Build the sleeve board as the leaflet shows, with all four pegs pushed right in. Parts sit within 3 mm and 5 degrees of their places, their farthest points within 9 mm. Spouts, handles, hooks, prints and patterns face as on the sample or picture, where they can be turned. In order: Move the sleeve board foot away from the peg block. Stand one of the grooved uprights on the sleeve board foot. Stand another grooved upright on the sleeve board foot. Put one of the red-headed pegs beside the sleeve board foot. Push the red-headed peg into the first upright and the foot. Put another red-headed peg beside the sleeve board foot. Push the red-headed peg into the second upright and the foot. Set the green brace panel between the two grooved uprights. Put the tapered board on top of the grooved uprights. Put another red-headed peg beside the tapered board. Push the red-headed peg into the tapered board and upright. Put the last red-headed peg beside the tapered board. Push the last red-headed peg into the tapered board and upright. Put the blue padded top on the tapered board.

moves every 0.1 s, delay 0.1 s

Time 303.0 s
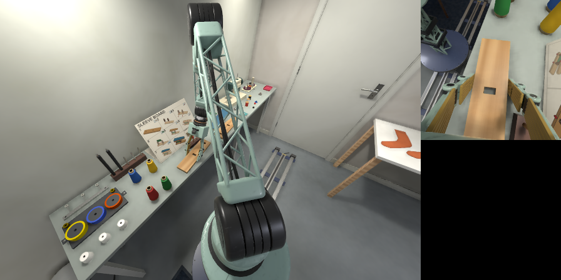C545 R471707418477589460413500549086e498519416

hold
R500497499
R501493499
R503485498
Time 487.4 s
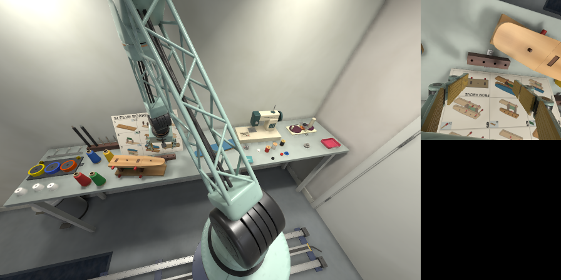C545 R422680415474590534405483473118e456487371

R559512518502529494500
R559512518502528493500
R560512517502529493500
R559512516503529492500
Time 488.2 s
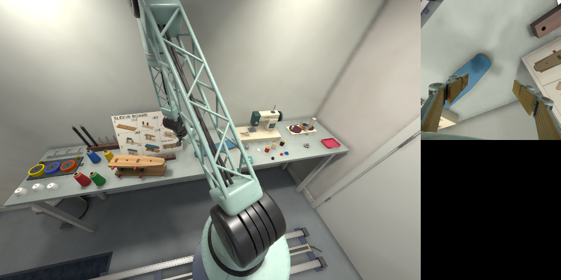C545 R477690431523589539418496557118e464496386

R560511513504529491500
R557510512503528492500
R553509509502526493500
R540506507502520494500
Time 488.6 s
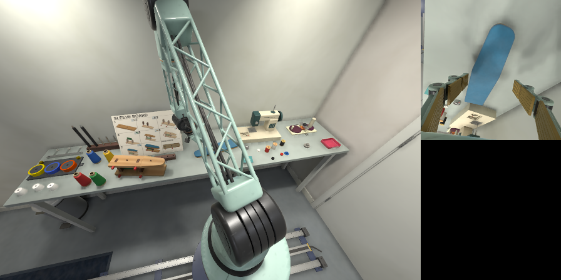C545 R500694435543585530444499583118e470505397

R524504505502512495500
R510502502502505496500
R503501501501502498500
hold
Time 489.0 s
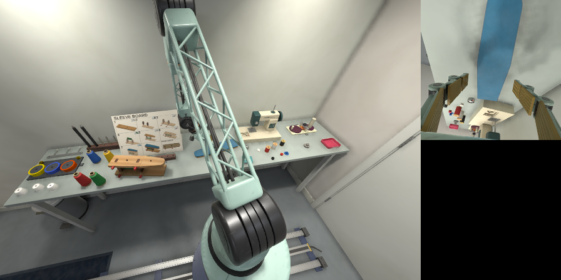C545 R512696437553582521463500593118e475510403

hold
R499500501
hold
R499500501
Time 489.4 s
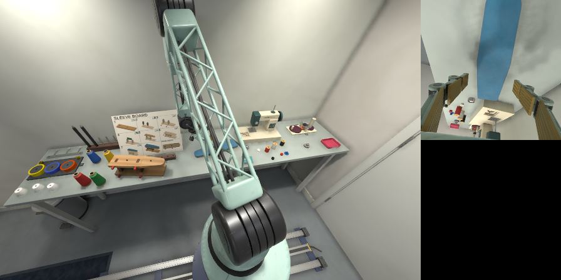C545 R512696437553582521463500593118e474510403

hold
R500500501
hold
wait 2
R503505501
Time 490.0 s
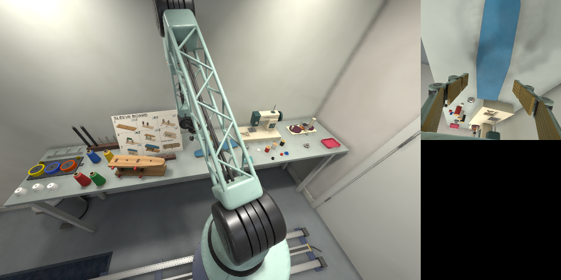C545 R512696437553582521463500593118e474510403

R506512503
R509519504
R510521504
R509519503
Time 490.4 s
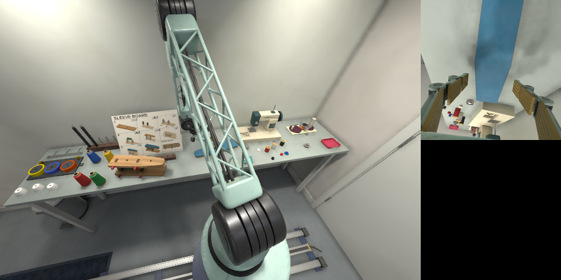C545 R514701439553582521463500593118e475515406

R506512502
R503505501
hold
R500500500
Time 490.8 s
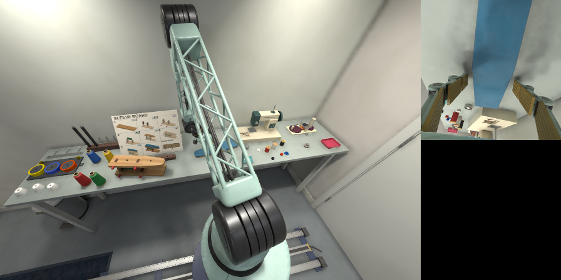C545 R517707439553582521463500593118e476520411

hold
hold
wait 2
R500500499
hold
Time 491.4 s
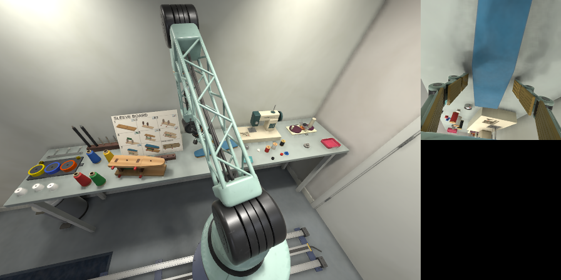C545 R517707440553582521463500593118e476520411

hold
hold
R500500500500500500460
hold
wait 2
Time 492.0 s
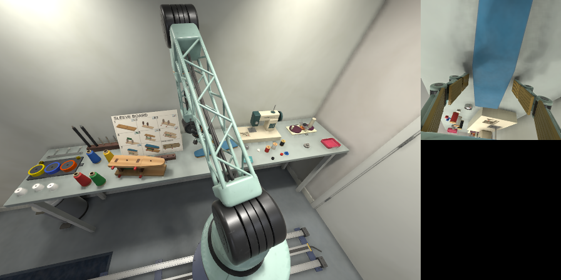C545 R517707439553582521463500593109e476520411

hold
hold
hold
hold
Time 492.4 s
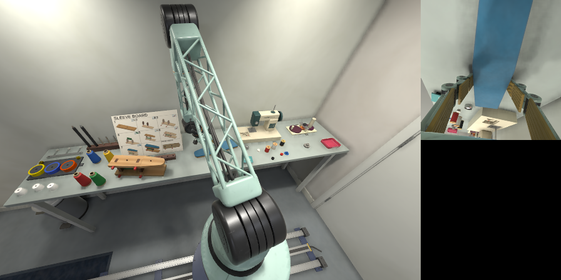C545 R517707439553582521463500593089e476520411

R500497500
R500491500
R500481500500499500500
R499470500
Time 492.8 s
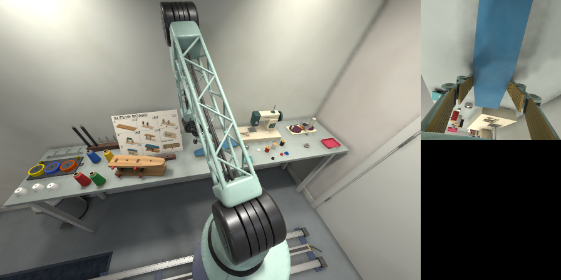C545 R517705439553582521463500593088e477518410

R494463497499494499500
R486461493499486498500
R474463487499478499500
R461467480498472500500
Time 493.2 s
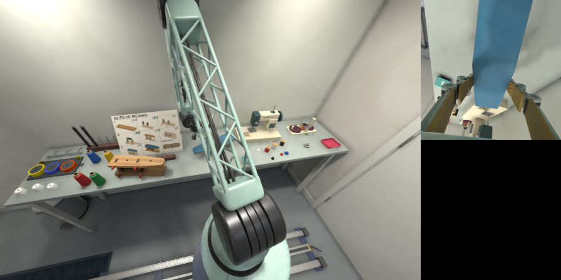C545 R513689437549582529448501586088e478504400

R453472475497469501500
R448475472496469503500
R447478471494471504500
R446480471493471505500
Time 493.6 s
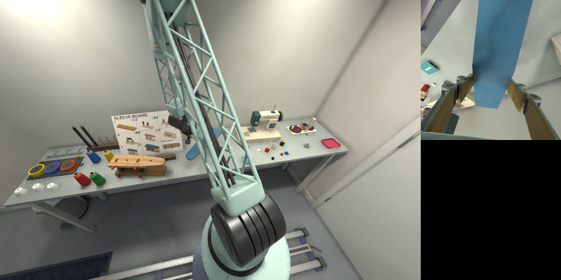C545 R492676426530584545415502553088e471489383

R445482472492470505500
R443483472492468505500
R442485474493466504500
R442488477495463502500
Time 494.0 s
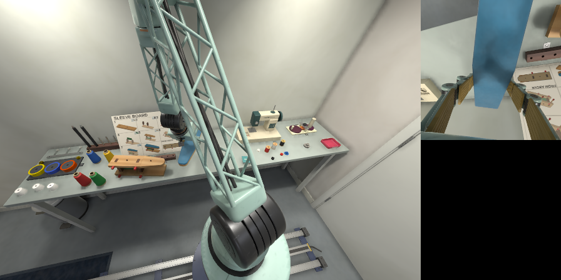C545 R467669414505589545400501509088e470477367

R441490479497461501500
R439492482500459501500
R438495484501460502500
R436498485502462503500
